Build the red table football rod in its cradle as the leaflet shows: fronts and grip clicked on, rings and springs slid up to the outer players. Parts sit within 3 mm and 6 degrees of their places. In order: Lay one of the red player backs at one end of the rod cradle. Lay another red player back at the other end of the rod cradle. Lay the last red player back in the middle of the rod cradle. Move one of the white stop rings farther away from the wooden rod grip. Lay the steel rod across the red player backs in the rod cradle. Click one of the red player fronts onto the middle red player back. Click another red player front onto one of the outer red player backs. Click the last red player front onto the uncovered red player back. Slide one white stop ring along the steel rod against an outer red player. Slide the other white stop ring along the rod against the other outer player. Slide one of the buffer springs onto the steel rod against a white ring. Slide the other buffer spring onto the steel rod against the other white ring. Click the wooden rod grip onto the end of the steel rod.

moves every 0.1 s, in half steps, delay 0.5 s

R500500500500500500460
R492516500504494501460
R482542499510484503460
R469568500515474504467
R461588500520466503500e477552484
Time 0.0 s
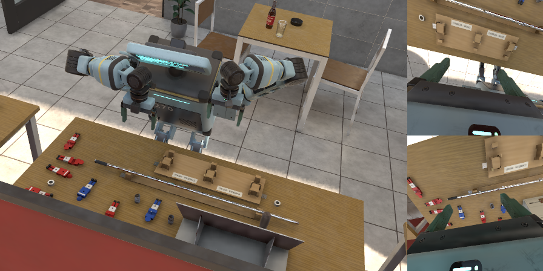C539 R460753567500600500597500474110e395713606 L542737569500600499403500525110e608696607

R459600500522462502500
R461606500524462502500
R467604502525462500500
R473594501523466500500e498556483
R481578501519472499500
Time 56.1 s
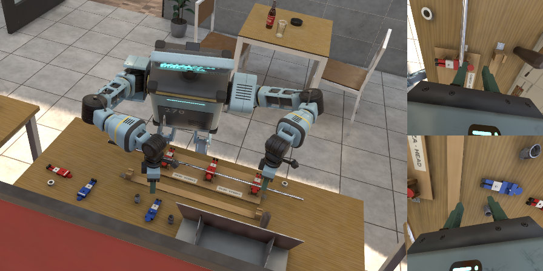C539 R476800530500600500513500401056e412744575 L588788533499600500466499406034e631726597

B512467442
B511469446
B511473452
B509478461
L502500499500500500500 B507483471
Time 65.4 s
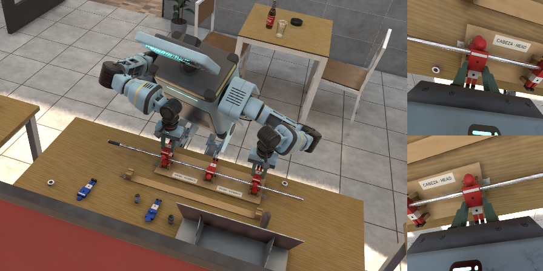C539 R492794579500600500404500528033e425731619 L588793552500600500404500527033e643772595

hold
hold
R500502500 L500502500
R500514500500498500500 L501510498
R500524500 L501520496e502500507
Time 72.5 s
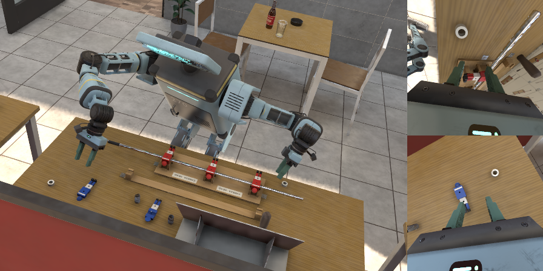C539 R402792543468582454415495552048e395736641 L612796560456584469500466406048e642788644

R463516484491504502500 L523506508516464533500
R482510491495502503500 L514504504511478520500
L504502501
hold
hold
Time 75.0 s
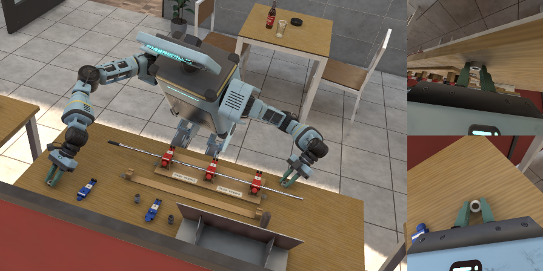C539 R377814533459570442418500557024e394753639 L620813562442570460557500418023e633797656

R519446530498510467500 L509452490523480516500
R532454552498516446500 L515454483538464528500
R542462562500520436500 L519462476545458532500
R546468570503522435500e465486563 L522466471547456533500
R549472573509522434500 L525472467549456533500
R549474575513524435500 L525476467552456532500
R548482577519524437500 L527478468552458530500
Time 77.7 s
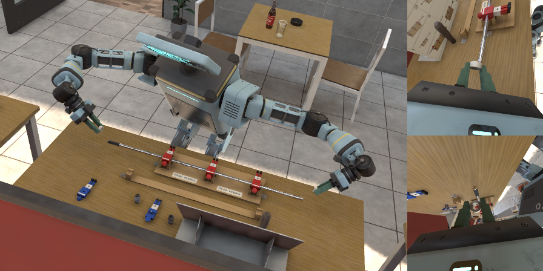C539 R415789595568571482526500597024e376751682 L643789533423562483522550583023e649760611

R519522497 L479520503
R522508495 L478508507
R522502493 L480502507502500501500
R522500493 L480500505504500499500
R520500495 L481500503
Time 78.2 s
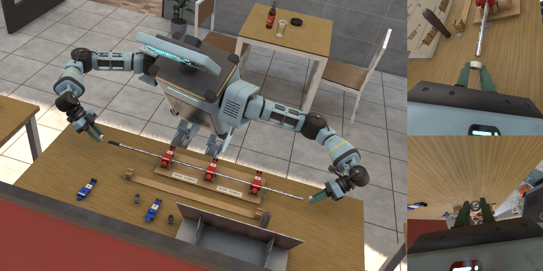C539 R417803595568571482526500597024e376756682 L640802531423562484522550584023e648763609

R511500497 L484500504502502501500
hold
hold
L501500498498504501500
L514498495496504501500
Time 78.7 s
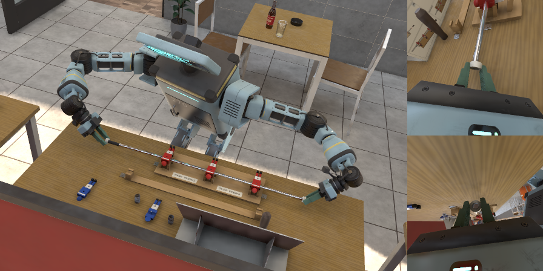C539 R423805593568571482526500597024e376757680 L635804532423562484522548585023e649764613

L516498496
L507498498
L496498501e500494506
L487498503e501496511
L484500506502500501500e501498511
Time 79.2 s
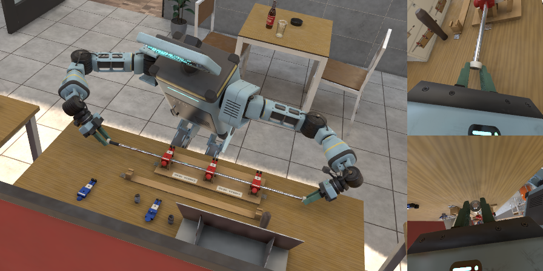C539 R423805593568571482526500597024e376757680 L636804532423561485523549584023e649764611

L484500506504500499500e502498507
L489500503504500499500e501498504
Le500500500
hold
hold
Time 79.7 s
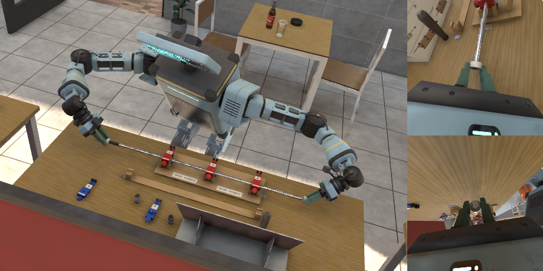C539 R423805593568571482526500597024e376757680 L635803532423562485523549584023e649763612

R524500494 L482500506506500500500e500504508
R553500487 L462502511513500497500e499512510
R575500480 L449502514518500494500
R587500477 L438502515520500495500
R595502475 L430502521522500495500
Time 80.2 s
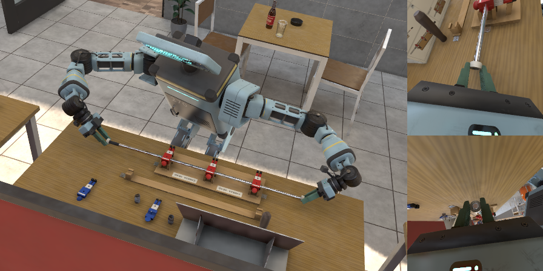C539 R424805593568571482526500597023e376757680 L634803533423562486523547585023e649763613

R595500475 L428500521524500494500e500508500
R597500476e520490437 L427500520524500494500
R597500476 L427500520524500494500
R596498473 L431500519522500495500
R595502475 L438500517519500497500e496508483
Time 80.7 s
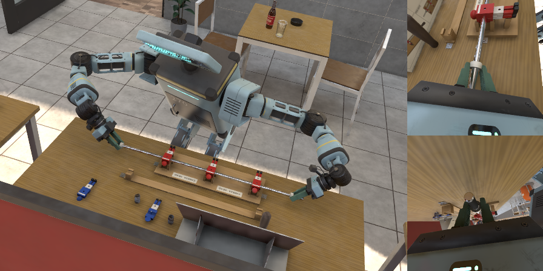C539 R444805587568571482526500597023e379756669 L619804537426567497524531592023e650763616

R584500478 L453500513517500498500e496516484
R569500483 L466500510511500497500e497506487
R549500488 L473500508509500498500e499496489
R534500490 L478500507506500500500
R527500492 L480500505504500499500
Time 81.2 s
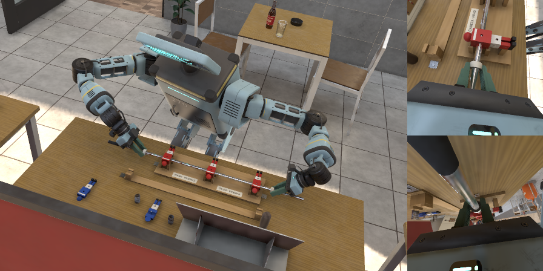C539 R471805580568571482525500597023e386753651 L599804543430570512526509596023e649764613

R524500494 L484500504504500499500
R515500498 L491500504
hold
hold
R504500499501500498516 L496500501499500502516
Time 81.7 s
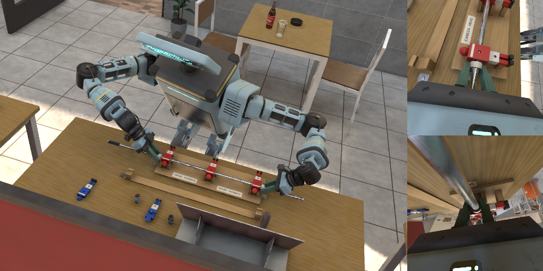C539 R484805577568571482526500597023e393751641 L592804545431571518526501597023e649764611

R500500500 L500500500
hold
hold
hold
hold
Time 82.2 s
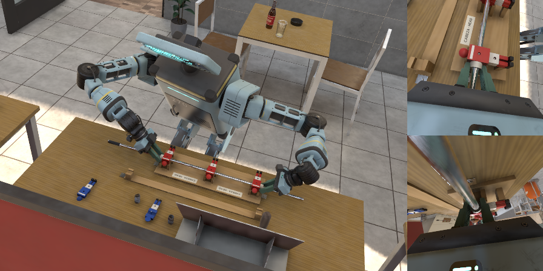C539 R485805577568571482526500597027e393750640 L592804545432571518526500597024e649764610

hold
R491474502 L507486498500500500507
R476450506499498504500 L513470497
R447446513492496516500 L516458496
R419456516487496528500 L516454496
R400468518484494537500 L509454498
R387482520484492545500 L502460499
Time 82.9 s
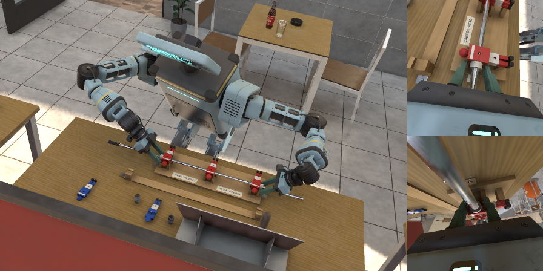C539 R485805577568571482526500597039e393751640 L592804545432571518526500597039e649764610

R383490521485490548500 L500470500
R381492521485488548500e485460556 L498478499
R381494521487488548500 L498488499
R380496523491488549500
R380498523494488548500
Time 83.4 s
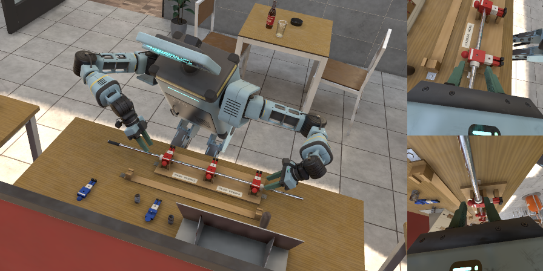C539 R468793580554581477522513597039e388739651 L595793544432571518526500597046e648764609

R379498522496488548500e490488547
R379500522497488551500e493486544
R379502522499488551500e489504541
R378504524501490550500e486522538
R378504524503490550500e489518534
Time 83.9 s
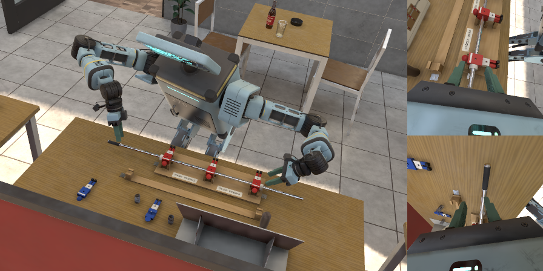C539 R435791586516594470501530595039e383730667 L595788544432571519526500597046e648763609

R378506524505490551500
R382508523508490550500e488530530
R393510522509492546500
R406514519508494539500 L500500500
R431512513507496531500
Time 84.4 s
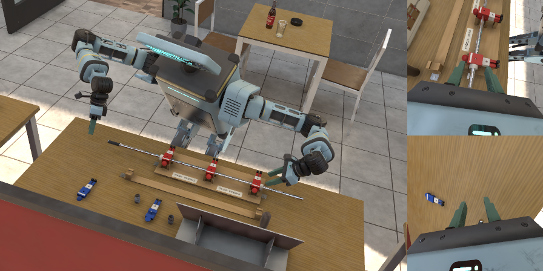C539 R402790593476592467476527593039e380730680 L595788544432571519526500597046e648763609

R452512508505498522500
R476506504503498511500
R493502502
hold
hold
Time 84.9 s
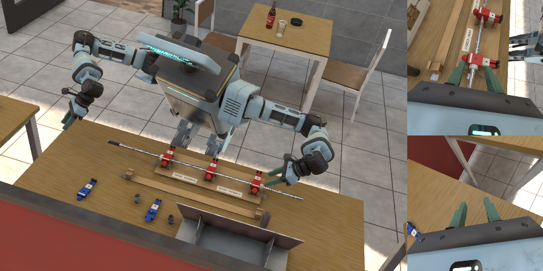C539 R370793600440575470460505591039e377737688 L595788544432571518526500597046e648763609

B500499499
B499497490
B496492473
B493487456
B491484445
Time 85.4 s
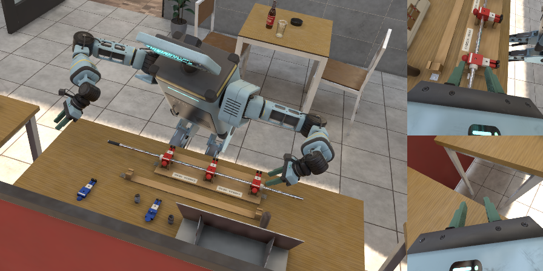C539 R365794601436571471458500591039e377738689 L595788544432571518526500597046e648763609

B490483442
B491484446
B493488459
B496493476
hold
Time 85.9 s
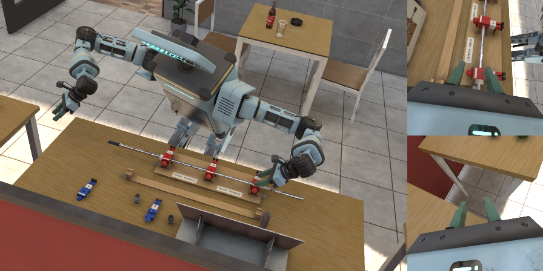C539 R355794625433571479470500595039e377738711 L576788541434571527538500593046e636763599

hold
hold
hold
hold
hold
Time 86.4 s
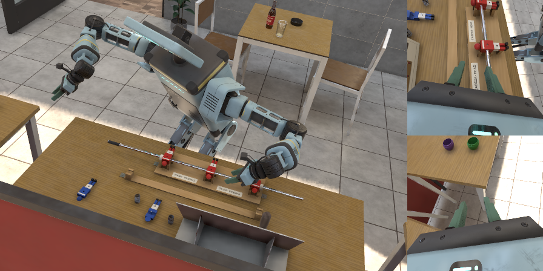C539 R346794653430571487482500598039e380738736 L555788541439571535549500587046e622763590

hold
L481504485488500489500
L461510469475502475500
L443512456466504464500
L437512448461504459500
L434512446460506456500
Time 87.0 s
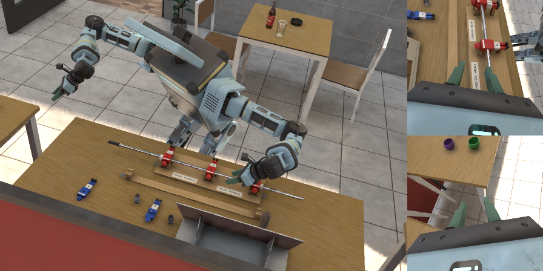C539 R347794652430571487482500598039e380738735 L556788541438571535549500587046e623763590

L434512444462506455500
L434508444462506455500
L434508444462506455500
L434508444465506454500
L436506444467506452500
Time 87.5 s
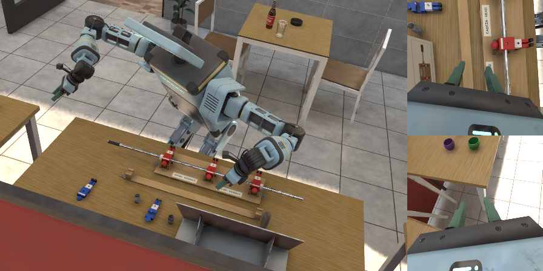C539 R347794652430571487482500598039e380738735 L543790530463592513553509584046e614758576

L435506446467506450500
L435506446467506450500e372464450
L439506449471506451500e371454464
L444502452475504454500e376454478
L458502464480502464500e395468489
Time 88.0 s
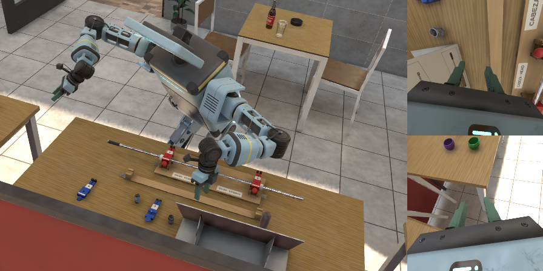C539 R347794652430571487482500598039e380738735 L526793517501599483562513577046e594752558

L469502475486502476500
L487504486493502488500
L495500495497500497500
hold
hold
